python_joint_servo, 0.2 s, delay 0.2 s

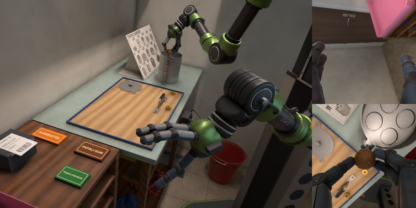R joints 77 16 99 44 -102 96, 269 -697 233, 9 -19 -98, -96 -29 -3, 30, tips 0 -24 145, 12 24 146, -12 24 147. L joints 11 -6 129 0 -92 0, 565 316 324, 92 18 -34, -33 -6 -94, 126, tips 0 75 145, 12 -74 147, -12 -74 147. Torso joints 749. Base. Camera 672 670 663, -22 -84 -49, -97 19 12
right.servo_j([1.352, 0.276, 1.730, 0.761, -1.783, 1.675])
right.gripper.move(0.030)
right.move_thumb(0.000, -0.024, 0.145)
right.move_index(0.012, 0.024, 0.146)
right.move_middle(-0.012, 0.024, 0.147)
left.servo_j([0.196, -0.106, 2.246, -0.001, -1.609, -0.001])
left.gripper.move(0.126)
left.move_thumb(0.000, 0.075, 0.145)
left.move_index(0.012, -0.074, 0.147)
left.move_middle(-0.012, -0.074, 0.147)
torso.move(0.749)
base.move(0.000, 0.000, 0.000)

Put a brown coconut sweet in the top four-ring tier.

right.servo_j([1.432, 0.460, 1.417, 0.728, -1.592, 1.604])
right.gripper.move(0.016)
right.move_thumb(0.000, -0.016, 0.143)
right.move_index(0.012, 0.016, 0.145)
right.move_middle(-0.012, 0.017, 0.145)
